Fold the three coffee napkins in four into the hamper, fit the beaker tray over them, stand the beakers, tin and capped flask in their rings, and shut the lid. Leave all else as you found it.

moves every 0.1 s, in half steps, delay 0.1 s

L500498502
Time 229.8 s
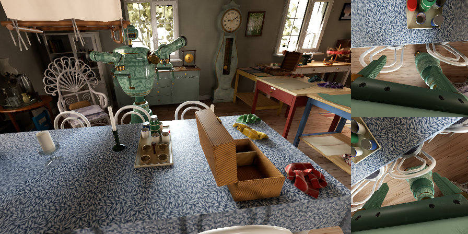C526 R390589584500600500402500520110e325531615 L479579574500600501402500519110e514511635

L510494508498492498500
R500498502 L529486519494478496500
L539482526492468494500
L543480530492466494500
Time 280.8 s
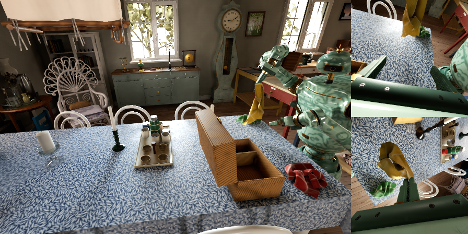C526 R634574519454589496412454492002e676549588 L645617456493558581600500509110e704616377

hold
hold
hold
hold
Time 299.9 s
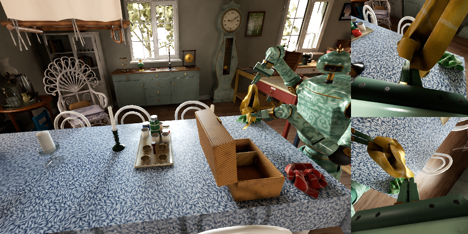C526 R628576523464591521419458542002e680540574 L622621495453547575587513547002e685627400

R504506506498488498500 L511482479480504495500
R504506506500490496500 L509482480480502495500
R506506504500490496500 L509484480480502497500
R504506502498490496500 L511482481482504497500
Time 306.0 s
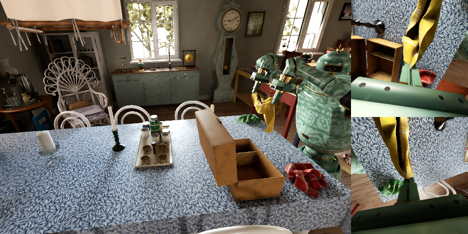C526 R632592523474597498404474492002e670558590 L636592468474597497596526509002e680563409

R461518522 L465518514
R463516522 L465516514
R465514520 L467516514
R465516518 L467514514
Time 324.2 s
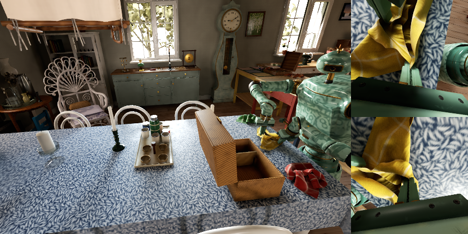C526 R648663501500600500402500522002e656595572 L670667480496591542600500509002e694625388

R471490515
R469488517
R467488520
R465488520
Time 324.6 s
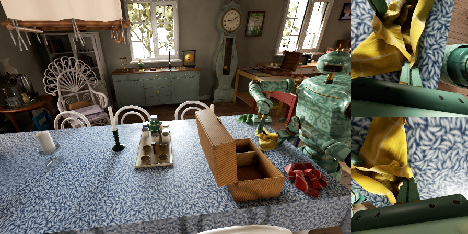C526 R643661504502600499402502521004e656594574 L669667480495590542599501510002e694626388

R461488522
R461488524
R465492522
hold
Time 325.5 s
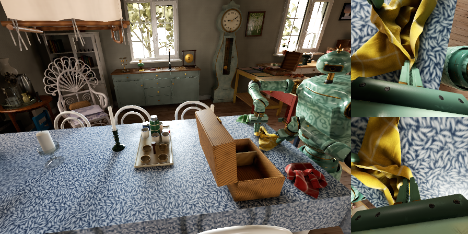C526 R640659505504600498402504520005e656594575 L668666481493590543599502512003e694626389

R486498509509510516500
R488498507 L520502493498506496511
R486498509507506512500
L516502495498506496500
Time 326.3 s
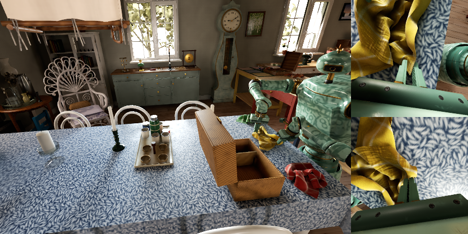C526 R639660506496600503403495524002e656592574 L671667480496591542600500509013e694625388

hold
R500498500
R492498504
R486498509
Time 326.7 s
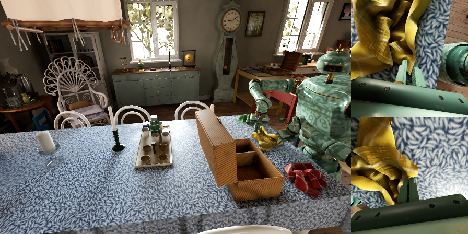C526 R639659506496600503403495524002e656592574 L671667480497591542600500509013e694625388

R483498513
R483496513
R483496513
R483496513
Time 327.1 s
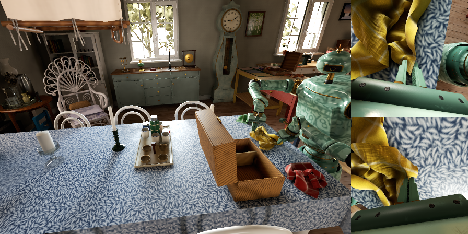C526 R635659508496600503403495524002e656592575 L671667480497591542600500509013e694625388

R481496513
R482496511
R490498506
hold
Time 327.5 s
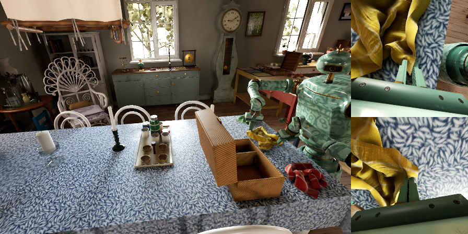C526 R631659511496600503403495524002e657592577 L671667480497591542600500509013e694625388

hold
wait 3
L502498498
L502496498
L502494498
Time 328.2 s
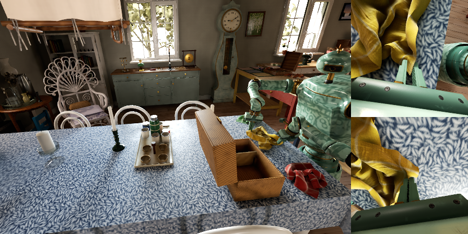C526 R631659511496600503403495524002e657592577 L671667480497591542600500509013e694625388

L500494498
L500496498
hold
hold
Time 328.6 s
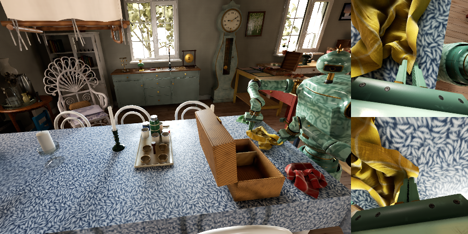C526 R631659511496600503403495524002e657592577 L671666479497591542600500509013e694625388

L502498500500500500486
hold
hold
hold
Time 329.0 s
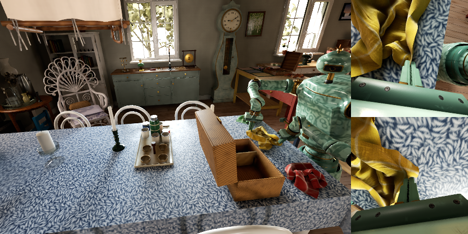C526 R631659511496600503403495524002e657592577 L671666479497591542600500509002e694625387

hold
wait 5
R496498506498512500500
R493498512498524498500
R491498514498530498500
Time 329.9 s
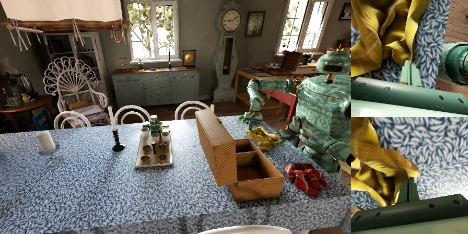C526 R631659512496600503405496530002e657592577 L671666479497591542600500509002e694625387

R491498514498530498500
R493498514498528498500
R493498514498528498500
R491498514498528498500
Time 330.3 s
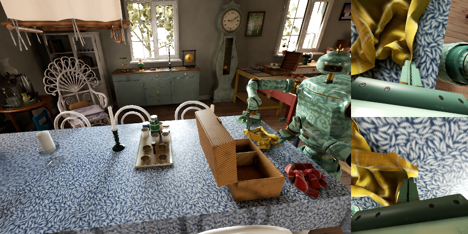C526 R628658515499600501415498552002e657591580 L671666479497591542600500509002e694625387

R491498514498530498500
R491498514498530500500
R493498514498528500500
R497504514498530498500
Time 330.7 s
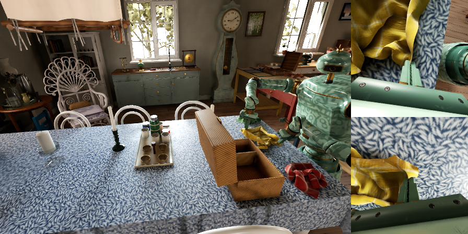C526 R626658518499600500428499569002e658590582 L671666479497591542600500509002e694625387

R503512514500532500500
R505516514500532500500
R507514514500532500500
R507514514500532500500
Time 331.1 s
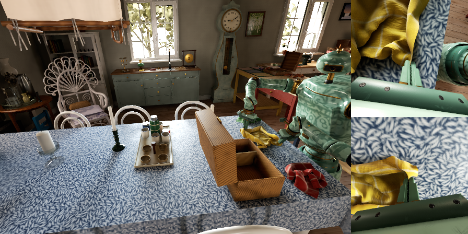C526 R627661521500600500444500583002e658590584 L671666479497591542600500509002e694625387

R505514514500532500500
R505514514500532500500
R507512514500530500500
R504508510500520500500
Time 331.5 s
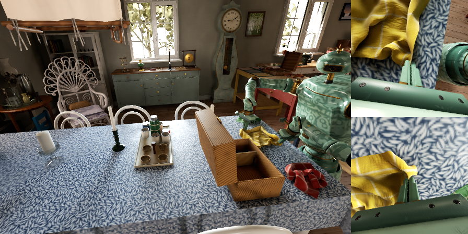C526 R628664524500600500468500595002e659590586 L671666479497591542600500509002e694625387

hold
hold
hold
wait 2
R502498500500500500528
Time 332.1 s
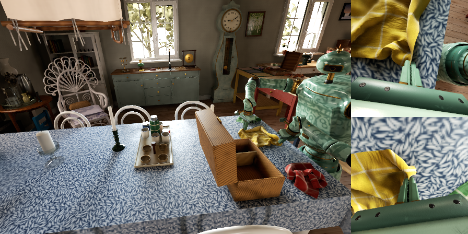C526 R628665525500600500471500596002e659590587 L671666479497591542600500509002e694625387

hold
hold
hold
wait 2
R502482500500494500500
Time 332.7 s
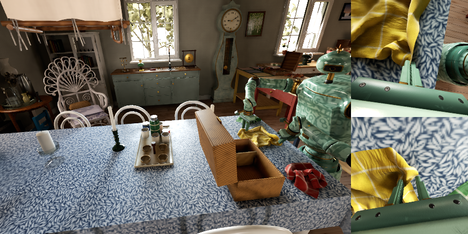C526 R628665525500600500471500596030e659590587 L671666479497591542600500509002e694625387

R506454502500480500500
R512434503500472500500
R514428503500470500500
R514436503500468500540
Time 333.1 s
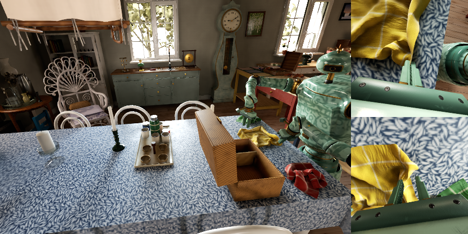C526 R629655525500600500457500590030e661584589 L671666479497591542600500509002e694625387

R518454505500468500540
R524466507500466500539
R526470507502466500500
R526470505502468500500
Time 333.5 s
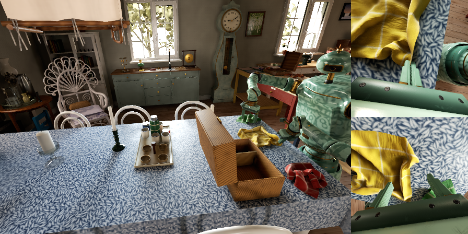C526 R633646526500600499439500579089e662581592 L671666479497591542600500509002e694625387

R524470505500468498500
R524470507500468498500
R526470507500468500500
R526468507500466500500
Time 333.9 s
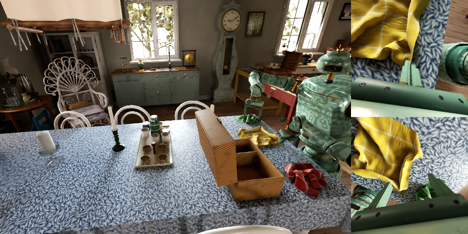C526 R638640527500600500421500562089e664579594 L671666479497591542600500509002e694625387

R526468505500466500500
R524470505502468500500
R524470505502468498500
R524470507500468498500
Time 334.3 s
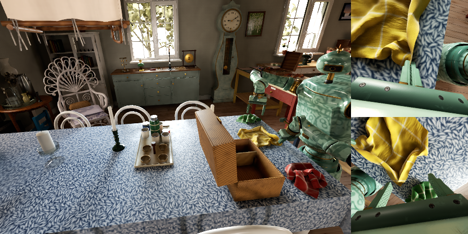C526 R644632528499600500407500537089e667576597 L671666479497591542600500509002e694625387

R526470507500468500500
R520476505500474500500
R510488502
L500500500
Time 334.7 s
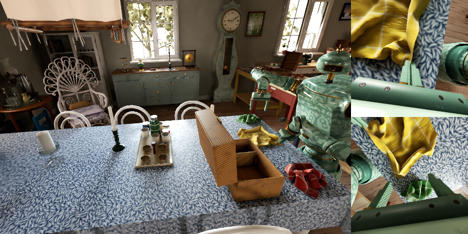C526 R649627530500600499402500517089e668574599 L671666479497591542600500509002e694625387

R500500500500500500500
hold
R502498500
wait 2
R518530507500492500460
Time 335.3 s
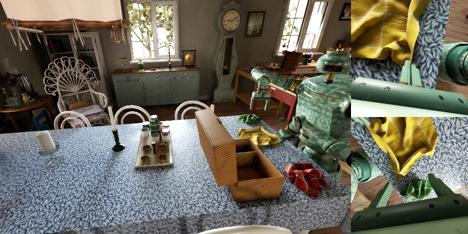C526 R649627529500600499401500517089e668574599 L671666479497591542600500509002e694625388

R535562514500482500460
R539576518500478500460
R539574518500480500481
R541574518500480500500
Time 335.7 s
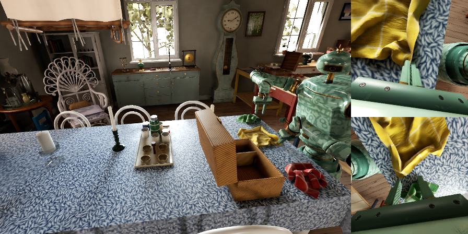C526 R655640532500600500400500505031e669584604 L671666479497591542600500509002e694625388

R541574518500478500500
R541574518500478500500
R537568516502480500500
R524542509
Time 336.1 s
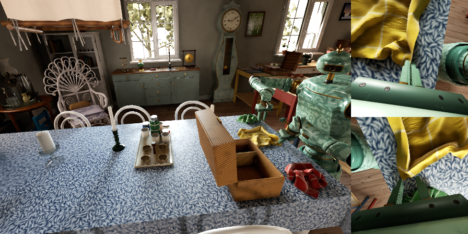C526 R663654536500600500400500491031e670593607 L671666479497591542600500509002e694625387

hold
R502500500
hold
hold
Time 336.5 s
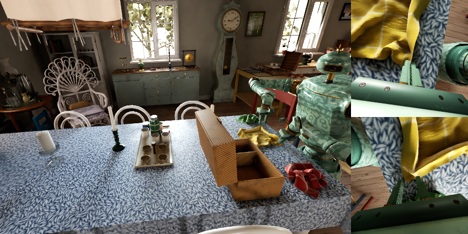C526 R666660537500600501401500486031e670597608 L671666479497591542600500509002e694625388

hold
R500502500
R500506500
R500510502498498500500
R500510502
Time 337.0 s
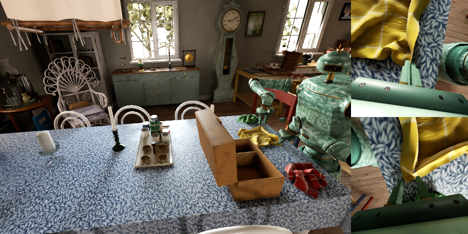C526 R665661537500600500401500486031e671598608 L671666479497591542600500509002e694625388

R502510500
R502510500
R500510500
R500510500
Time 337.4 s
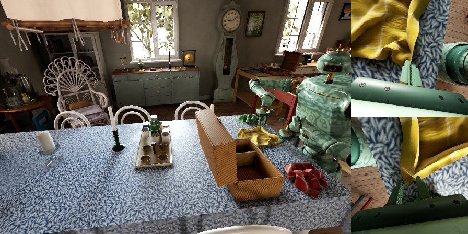C526 R665663537500600500401500486031e671599608 L671666479497591542600500509002e694625388

R500510500
R500510500
R500510500
R500510500
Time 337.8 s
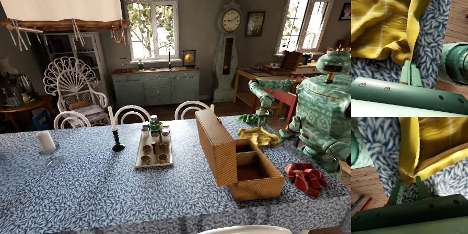C526 R665665537500600500401500486031e671601608 L671666479497591542600500509002e694625388

R502510500
R502510500
R500508500
R500508500
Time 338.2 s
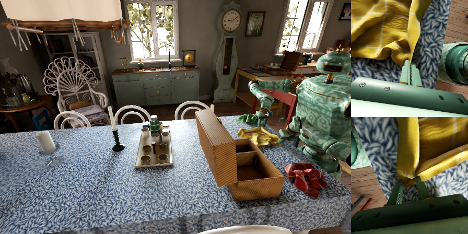C526 R665668537500600500401500486031e671603608 L671666479497591542600500509002e694625388

R502508500
R502508500
R500508500
R500500500500500500497
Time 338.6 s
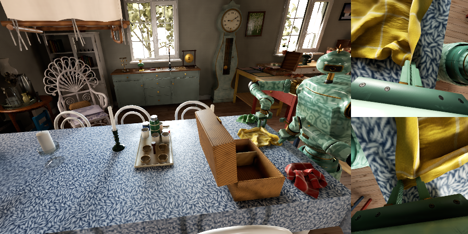C526 R665669537500600500401500486031e671604608 L671666479497591542600500509002e694625388

R500498500500500500509
hold
R502500500
hold
hold
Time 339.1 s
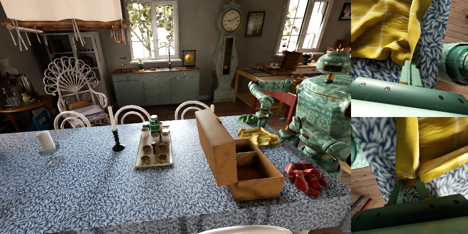C526 R665669537500600500401500485030e671604608 L671666479497591542600500509002e694625388

R502500500500500500496
hold
R500502500
R500504500
R500504502500500500495
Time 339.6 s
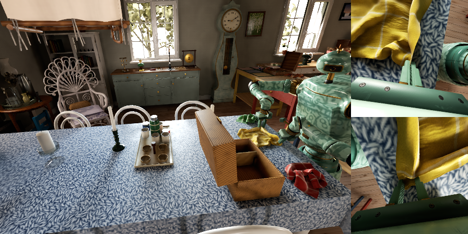C526 R665669537500600500401500485027e671604608 L671666479497591542600500509002e694625388

hold
R500504500500500500496
hold
R500504500500500500495
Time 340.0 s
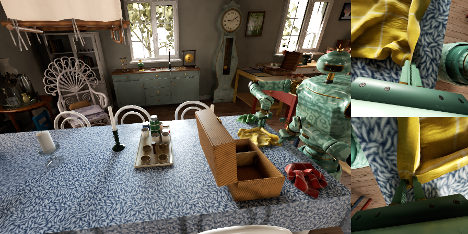C526 R665669537500600500401500485018e671604608 L671666479497591542600500509002e694625388

hold
R500504500500500500496
hold
R502504502500500500497
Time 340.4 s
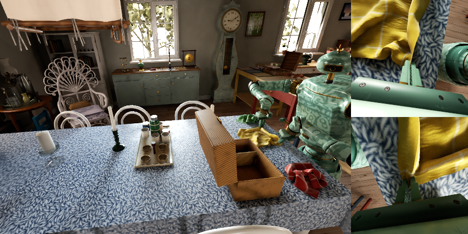C526 R665669537500600500401500485008e671604608 L671666479497591542600500509002e694625388

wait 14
R502506500
hold
R502504502
hold
hold
hold
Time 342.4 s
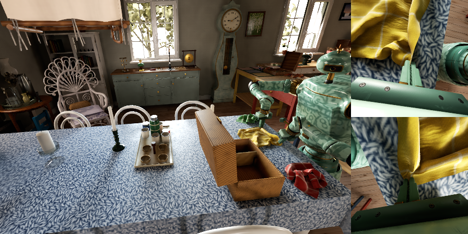C526 R665669537500600500401500485002e671604608 L671666479497591542600500509002e694625388

hold
hold
hold
hold
hold
R500506500
hold
R502504500
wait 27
R498494500484504497500 L496488500490500498500
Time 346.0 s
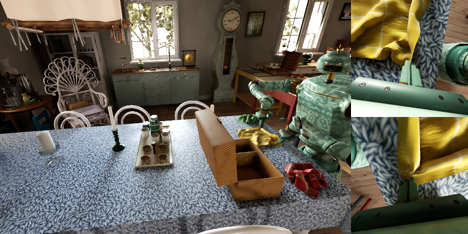C526 R665669537500600500401500485002e671604608 L671666479497591542600500509002e694625388

R494482500470508495500 L492476498480500499500
R490474502466508496500 L490468500476500499500
R490470500468508497500 L490468500478500499500
R480460499 L482458499484498499500
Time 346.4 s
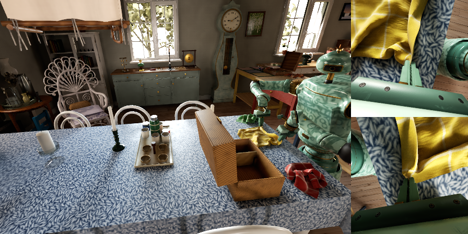C526 R664665537502598480401500490002e678605616 L669661479497595530600500509002e687619392

R472450499498502504500 L474448497488498501500
R468446497508500506500 L470444495490500502500
R470446497510500506500 L470444495490500504500
R468446497510500506500 L470444497490500504500
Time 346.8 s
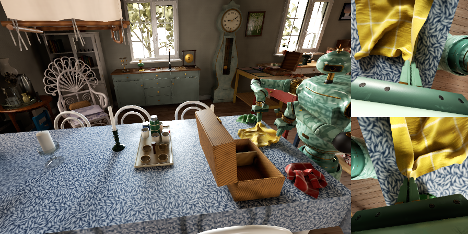C526 R657653537499598480400497492002e678599617 L662649478495598520600503509002e679605397

R468446497508500506500 L470444497490500504500
R468448497508500506500 L468444497490500504500
R470448497510500506500 L470444497490500504500
R470446497510502506500 L470444495490500504500
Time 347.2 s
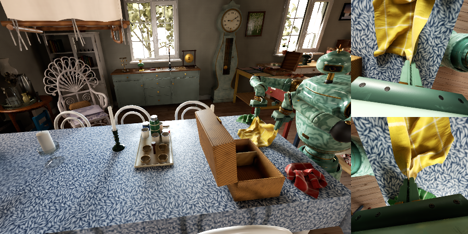C526 R651644536496599485401494491002e675593614 L656638478493599513599506509002e677596400

R468446497508502508500 L468444495490498504500
R464448498506500508500 L466444498492498506500e493462520
R460448498504500506500 L462446498494500506500
R460448496504500506500 L460448496494500506500
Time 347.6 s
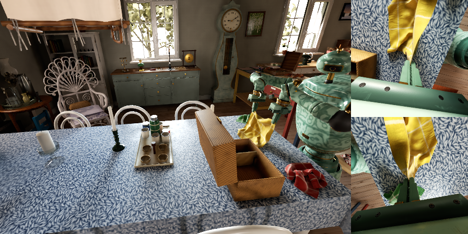C526 R643632536491599491401490491002e672585609 L648626477489599507599510509002e675586404

R460448496504502508500 L460450496494500506500
R460448498504502510500 L462448496494500508500
R460450496504500508500 L462448496494498508500
R460450496504500508500 L460448496494498508500
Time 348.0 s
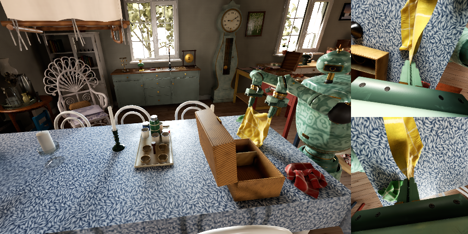C526 R634621535486599494401485492002e670578605 L639615476485599503599515509002e674578408

R460448498504502508500 L460448496496500506500
R460448498504502508500 L460448496496500506500
R462450496502500508500 L462450496494498508500
R464456496502500508500 L464456496496498508500
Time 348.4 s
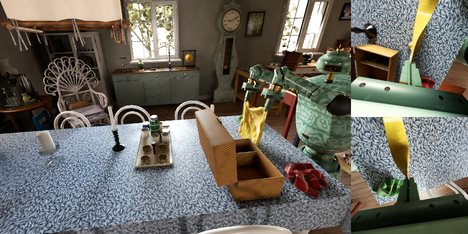C526 R625610535481598497402481492002e669572599 L630604475481598499598519509002e674571414

R466460496500500508500 L466462498498500508500
R466464498498500508500 L466464496498500508500
R468468497498500508500 L470466497498500508500
R482478499500500506500 L482478499500500506500
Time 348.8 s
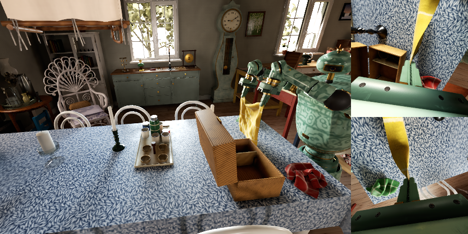C526 R617601534476597497403476492002e667569594 L622595474476597498597524509002e674567419

hold
hold
hold
hold
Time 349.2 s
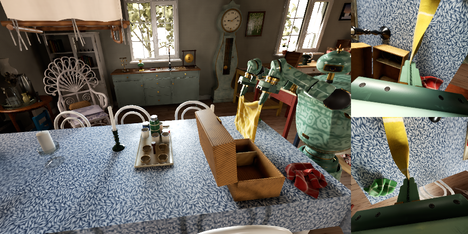C526 R616600534475597498404474492002e667568593 L621595474474597498596526509002e674567420

hold
hold
hold
R500498500
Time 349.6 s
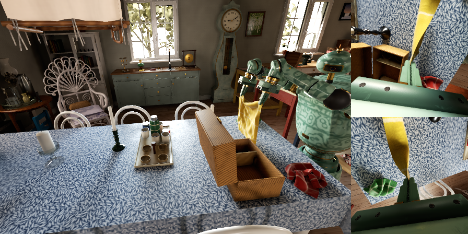C526 R616600534475597498404474492002e667568593 L621595474475597498596526509002e674567420

hold
hold
hold
hold
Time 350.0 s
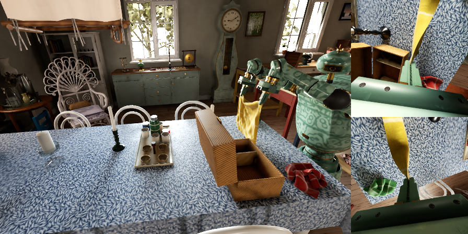C526 R616600534475597498404474492002e667568593 L621595474475597498596526509002e674567420

hold
hold
hold
hold
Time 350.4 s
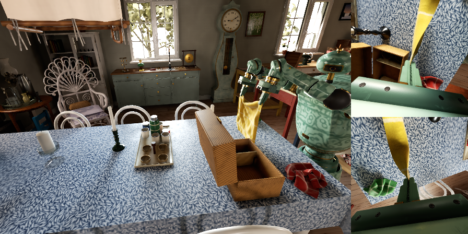C526 R616600534475597498404474492002e667568593 L621595474475597498596526509002e674567420

hold
hold
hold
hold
